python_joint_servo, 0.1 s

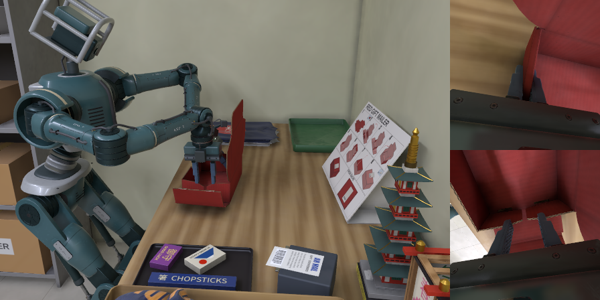R joints 86 28 -84 88 85 -92 -31, 505 -105 80, 4 1 -100, 100 2 4, 43. L joints 99 35 -118 111 47 -62 94, 529 137 36, 62 0 -79, 1 -100 0, 8. Torso joints 313. Base. Camera 807 -1247 617, -19 92 -35, 98 20 -1
right.servo_j([1.494, 0.491, -1.470, 1.543, 1.475, -1.602, -0.550])
right.gripper.move(0.043)
left.servo_j([1.729, 0.619, -2.062, 1.943, 0.817, -1.084, 1.640])
left.gripper.move(0.008)
torso.move(0.313)
base.move(0.000, 0.000, 0.000)

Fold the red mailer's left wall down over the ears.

right.servo_j([1.483, 0.490, -1.482, 1.537, 1.469, -1.597, -0.558])
left.servo_j([1.689, 0.601, -2.078, 1.910, 0.790, -1.064, 1.659])
left.gripper.move(0.006)
torso.move(0.311)
